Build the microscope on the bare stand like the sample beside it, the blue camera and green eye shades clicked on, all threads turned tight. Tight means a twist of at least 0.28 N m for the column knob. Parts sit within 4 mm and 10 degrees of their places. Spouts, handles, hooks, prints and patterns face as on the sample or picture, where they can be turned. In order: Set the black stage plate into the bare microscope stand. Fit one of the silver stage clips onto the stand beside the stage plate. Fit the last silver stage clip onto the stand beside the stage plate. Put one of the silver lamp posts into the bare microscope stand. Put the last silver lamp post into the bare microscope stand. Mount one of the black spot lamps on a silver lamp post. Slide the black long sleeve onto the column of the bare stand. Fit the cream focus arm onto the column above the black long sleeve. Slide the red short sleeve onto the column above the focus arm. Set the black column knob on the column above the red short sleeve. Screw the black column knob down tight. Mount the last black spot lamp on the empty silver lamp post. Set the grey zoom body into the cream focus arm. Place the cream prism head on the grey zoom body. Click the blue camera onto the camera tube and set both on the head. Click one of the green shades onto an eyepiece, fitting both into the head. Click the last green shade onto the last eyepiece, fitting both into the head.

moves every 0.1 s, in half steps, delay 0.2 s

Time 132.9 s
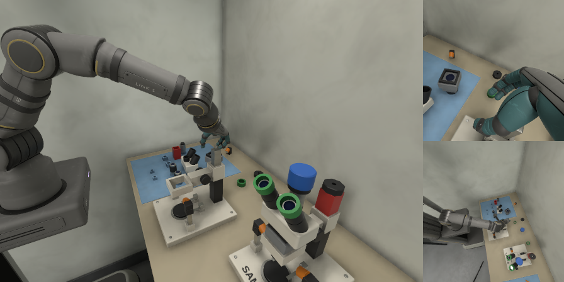C525 R497573397468590531589517542039t513515604i517566605m503568605e417500356

R427544618485498484500
R427544618485498484500
R425544619485498484500
R427544620485498484500
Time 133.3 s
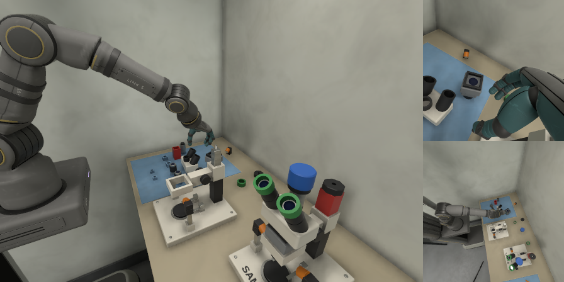C525 R485581416476594523590512542048t512509604i517570605m503570605e411496364

R428544619485500484500
R428544619485500484500
R425544619485498484500
R426544622485498484500
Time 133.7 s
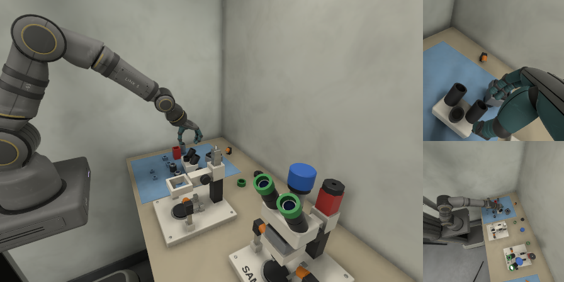C525 R474588434485598514591508541048t512509604i517570605m503570605e406496377

R427544620483498482500
R430550613485498484500
R437552600485498484500
R456552569490498487500
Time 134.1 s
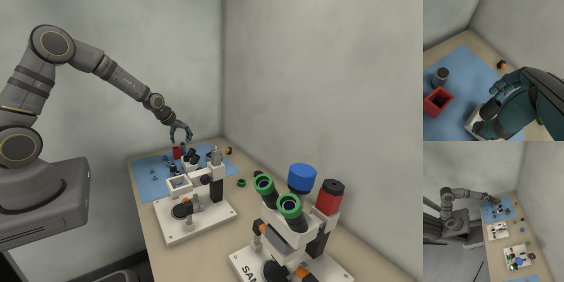C525 R462596453493600505591504541048t512509604i517570605m503570605e395502396

R476548539493500490500
R490534513496500495500
hold
hold
